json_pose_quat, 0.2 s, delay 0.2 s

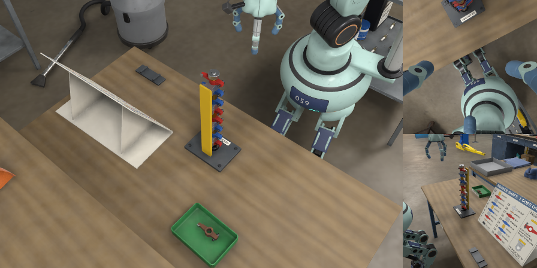R 259 -138 433, 0 0 -100, -92 -40 0, 97, tips 0 -57 147, 49 28 147, -49 28 147. Base. Camera 1076 217 1171, -49 -33 -80, -53 85 -2
{"arm": {"position": [0.259, -0.138, 0.433], "rotation": [0.001, -0.837, 0.547, 0.000], "gripper": 0.097, "thumb": [0.000, -0.057, 0.147], "index": [0.049, 0.028, 0.147], "middle": [-0.049, 0.028, 0.147]}, "base": [0.000, 0.000, 0.000]}

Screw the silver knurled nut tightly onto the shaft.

{"done": true}
